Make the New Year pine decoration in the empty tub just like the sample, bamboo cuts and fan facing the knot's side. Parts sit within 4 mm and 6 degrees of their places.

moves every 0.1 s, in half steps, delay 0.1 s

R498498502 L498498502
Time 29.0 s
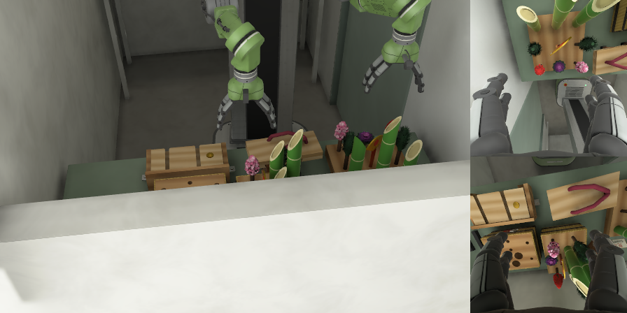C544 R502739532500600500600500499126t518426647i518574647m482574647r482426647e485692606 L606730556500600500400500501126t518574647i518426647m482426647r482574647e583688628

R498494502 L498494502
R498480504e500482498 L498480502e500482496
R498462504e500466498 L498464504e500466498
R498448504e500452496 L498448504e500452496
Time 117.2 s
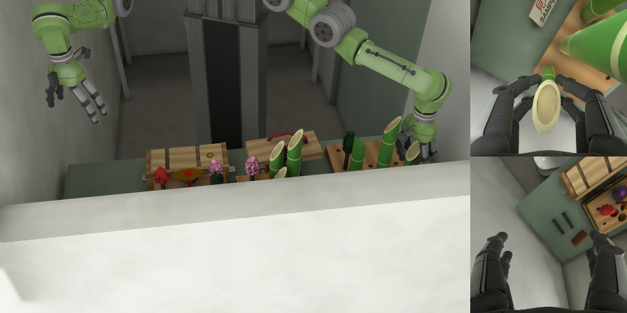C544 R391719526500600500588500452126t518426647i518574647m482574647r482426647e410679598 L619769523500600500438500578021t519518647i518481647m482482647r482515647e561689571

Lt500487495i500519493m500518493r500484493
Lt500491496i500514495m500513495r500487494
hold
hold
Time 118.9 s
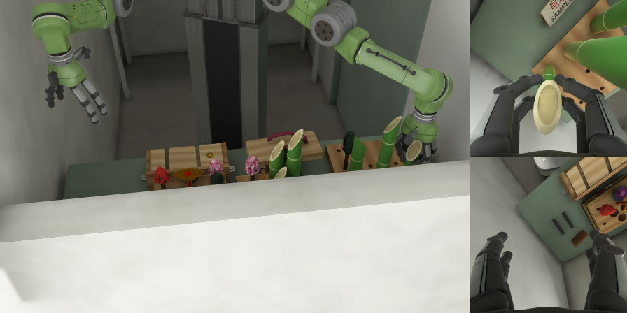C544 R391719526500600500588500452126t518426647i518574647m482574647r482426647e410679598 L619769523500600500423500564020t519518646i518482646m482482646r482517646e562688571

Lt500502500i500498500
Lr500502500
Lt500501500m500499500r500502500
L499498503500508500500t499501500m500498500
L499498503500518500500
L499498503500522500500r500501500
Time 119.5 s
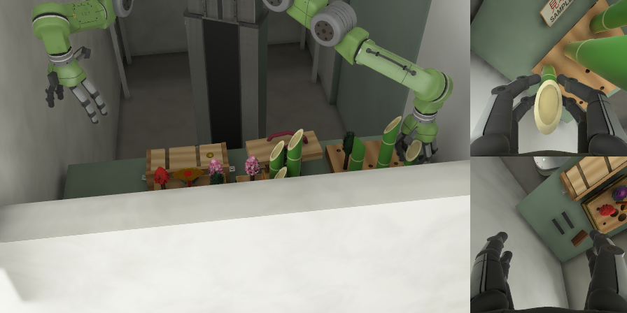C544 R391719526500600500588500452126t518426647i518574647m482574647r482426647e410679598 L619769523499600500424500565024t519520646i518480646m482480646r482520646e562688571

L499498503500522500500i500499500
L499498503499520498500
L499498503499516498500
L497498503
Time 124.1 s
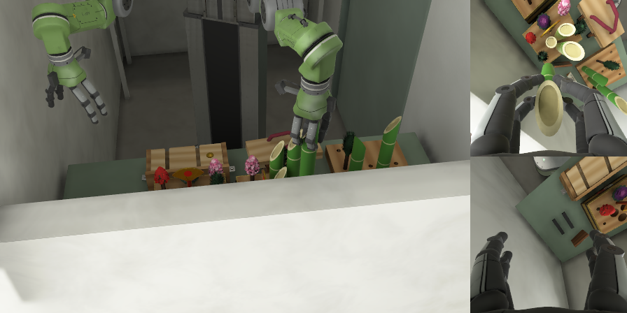C544 R391719526500600500588500452126t518426647i518574647m482574647r482426647e410679598 L539709480501600500552500585011t519513646i518486646m482486645r482514646e524667554

L385508488500532500500
Re499498496 L386518492500532500500e452520486
L387524494499532503500i501513495m501513495r501486494
L389530499499534503500i501513494m501513494r501486494
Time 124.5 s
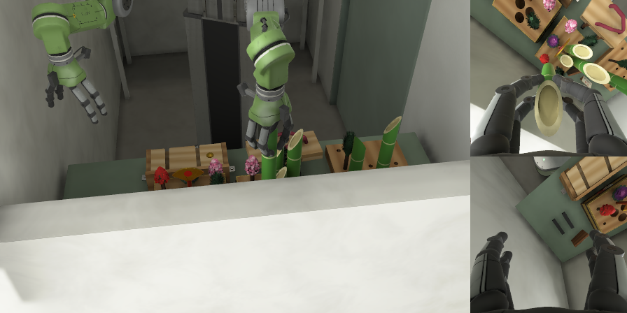C544 R391719526500600500588500452126t518426647i518574647m482574647r482426647e410679598 L512711476501600500573499569011t519513646i518486646m482486646r482514646e514667551

L389530501498534501500i501514494m501513494r501486494
L392534509500534500500i501514495m501513495r501486494
L393536515500534500500i501513495m501513495r501486494
L398542528499532503500i501513495m501513495r501486494
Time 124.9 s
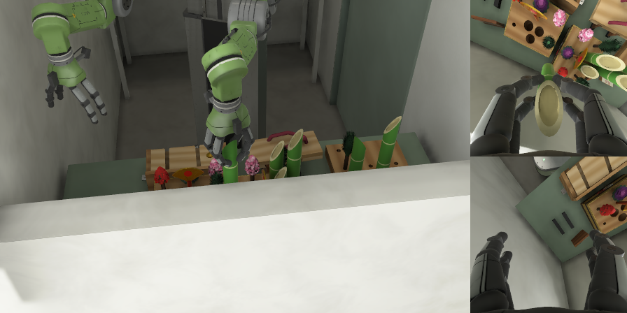C544 R391719526500600500588500452126t518426647i518574647m482574647r482426647e410679598 L492717476500600500586500552011t519513646i518486645m482486645r482514646e504672550

L402544541499532503500i501514494m501513495r501486494
L410546555498532501500i502514494m501513495r501486494
L419546563500532500500i502514494m502513495r502486494
L434548563501526502500i502513495m502513495r502486494
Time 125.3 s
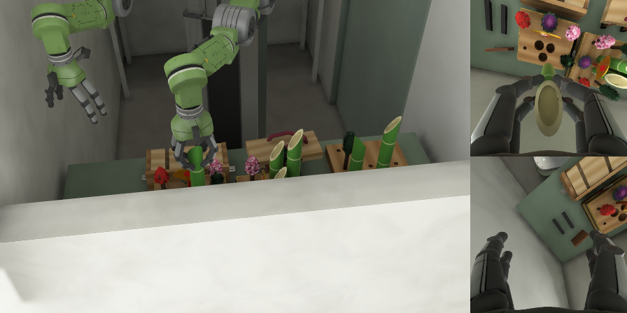C544 R391719526500600500588500452126t518426647i518574647m482574647r482426647e410679598 L469727483500600500596500527011t519513646i518486646m482486645r482514645e495678555

L450546554501522502500i502513495m502513495r502486494
L470542537500514500500i502513494m502513495r502486494
L485534519i502514494m502513495r502486494
L496524508501502502500i502514495m502513495r502486495
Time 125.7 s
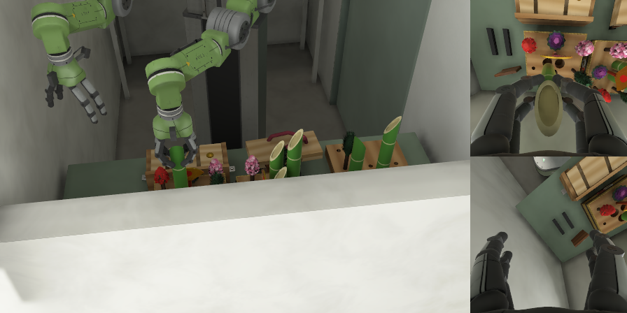C544 R391719527500600500588500452126t518426647i518574647m482574647r482426647e410679598 L458737494500600500599500512011t519513646i518486646m482486645r482514645e492685563

L499516504i502513495m502513495r502486494
L501510504i502513495m502513495r502486494
L501506504i502514494m502513495r502486494
Li502514494m502513495r502486494
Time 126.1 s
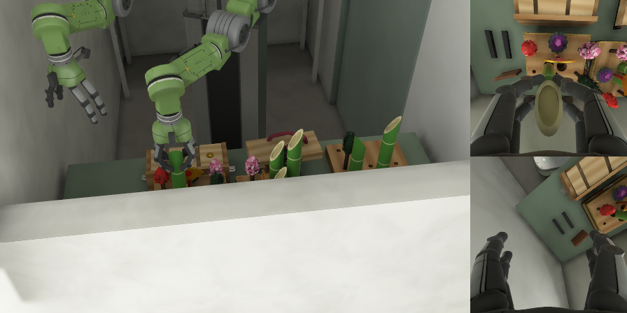C544 R391719526500600500588500452126t518426647i518574647m482574647r482426647e410679598 L457741495500600500599500511011t519513646i518486646m482486645r482513646e492687563

Li502514494m502513495r502486494
Li502514494m502513495r502486494
Li502514494m502513495r502486494
Li502514494m502513495r502486494
Li502514494m502513495r502486494
L503498501i502514494m502513495r502486494
Li502514494m502513495r502486494
L503500501i502514494m502513495r502486494
Li502514494m502513495r502486494
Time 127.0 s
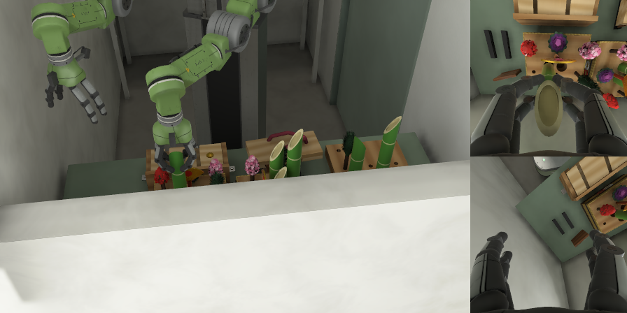C544 R391719526500600500588500452126t518426647i518574647m482574647r482426647e410679598 L457742495500600500599500511011t519513646i518486646m482486645r482513646e492687563

Li502514494m502513495r502486494
Li502514494m502513495r502486494
L501502502500502500500i502514494m502513495r502486494
L503512503500506500500t498491496i502514494m502513495r502486494
L503518503500506500500i502514494m502513495r502486494
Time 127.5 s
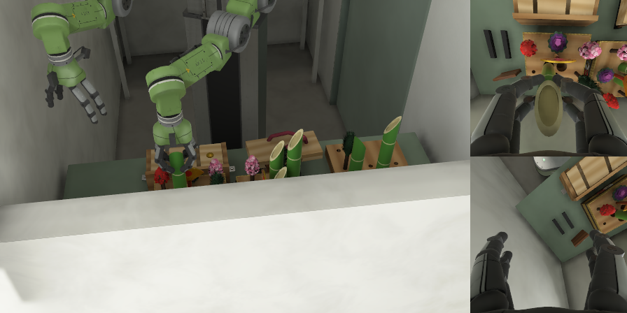C544 R391719526500600500588500452126t518426647i518574647m482574647r482426647e410679598 L457742495500600500599500510011t519513646i518486646m482486645r482513646e492688563

L503518503i502513495m502513495r502486495
L501514502t499491496i502513495m502513495r502486495
L501514502i502513495m502513495r502486495
L501514502i502513495m502514495r502486494
